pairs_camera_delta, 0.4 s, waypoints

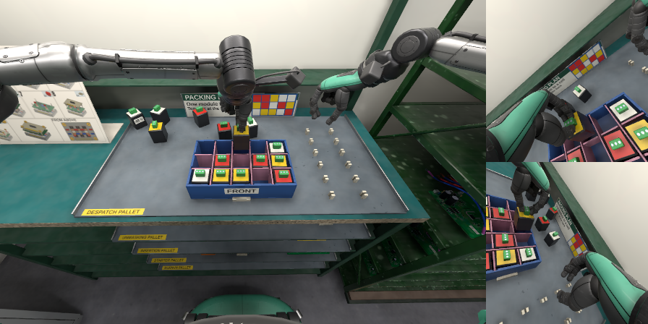R 223 -126 513, 0 67 75, -66 -56 50, 25, tips 15 26 125, 24 67 126, 6 66 126, -10 40 66, -21 40 59. L -4 -101 497, -2 64 77, 6 77 -64, 8, tips 15 -34 124, 24 -57 126, 7 -58 125, -10 -42 56, -22 -42 51. Base. Head -1 43. Camera 461, 0 -66 -75

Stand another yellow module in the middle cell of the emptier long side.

R: position x=+0 y=+0 z=+0 thumb thumb_x=+0 thumb_y=+0 thumb_z=+0 index index_x=+0 index_y=+0 index_z=+0 middle middle_x=+0 middle_y=+0 middle_z=+0 ring ring_x=+0 ring_y=+0 ring_z=+0 little little_x=+0 little_y=+0 little_z=+0 | L: position x=-1 y=+6 z=+8 rotation rx=-0.5 ry=-0.1 rz=+0.7 grip=-8 thumb thumb_x=+2 thumb_y=-23 thumb_z=-8 index index_x=-2 index_y=+12 index_z=-4 middle middle_x=-1 middle_y=+11 middle_z=-5 ring ring_x=-1 ring_y=+0 ring_z=+1 little little_x=+0 little_y=+0 little_z=+0
